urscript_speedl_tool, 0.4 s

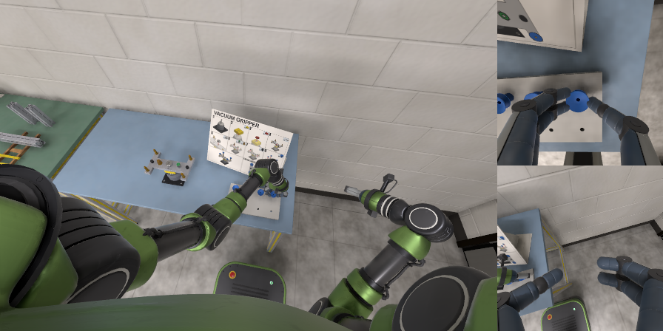R 396 637 277, 23 80 56, 93 -1 -37, 44, tips 0 -31 129, 12 30 131, -12 30 131. L 128 926 396, -5 100 2, 94 6 -35, 23, tips 0 18 144, 12 -22 146, -12 -21 146. Base. Camera 969, 0 85 52, 100 0 0

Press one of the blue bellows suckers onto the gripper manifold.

speedl(in_tool([0.000, 0.000, 0.000, 0.00, 0.00, 0.00]), a=5) # right
rq_move(167) # right
set_thumb([0.000, 0.000, 0.000]) # right
set_index([0.000, 0.000, 0.000]) # right
set_middle([0.000, 0.000, 0.000]) # right
speedl(in_tool([0.002, -0.077, -0.112, 0.00, -0.02, -0.22]), a=5) # left
rq_move(240) # left
set_thumb([0.000, 0.000, 0.000]) # left
set_index([0.000, 0.000, 0.000]) # left
set_middle([0.000, 0.000, 0.000]) # left
set_base([0.000, 0.000, 0.000])
